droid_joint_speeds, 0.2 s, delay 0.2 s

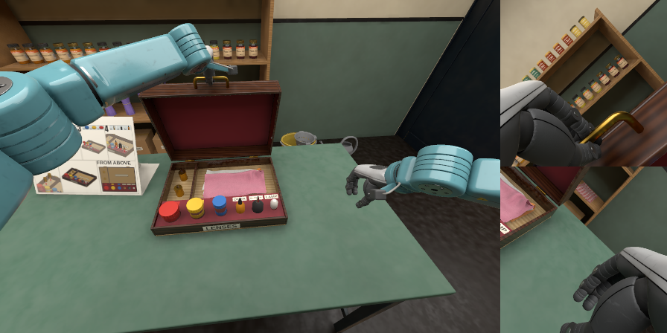R joints 87 79 -94 128 -130 61 -119, 437 -323 182, 0 0 -100, 100 0 0, 28, tips 15 25 125, 21 68 125, 4 68 125. L joints 105 6 -93 50 43 -51 63, 758 64 398, 51 1 -86, -86 -1 -51, 0, tips 16 -40 124, 24 -50 126, 5 -47 123. Torso joints 372. Base. Head -5 42. Camera 131 -7 595, 74 -6 -67, -9 -100 0

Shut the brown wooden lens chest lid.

[0.00, -0.01, 0.00, -0.01, 0.00, 0.00, 0.00, 0.71, 0.000, 0.000, 0.000, 0.000, 0.000, 0.000, 0.000, 0.000, 0.000, -0.01, -0.01, 0.00, -0.03, 0.01, 0.02, -0.02, 1.00, 0.000, 0.000, 0.000, 0.000, 0.000, 0.000, 0.000, 0.000, 0.000, 0.000, -0.024, 0.000, 0.00, 0.00, 0.00]
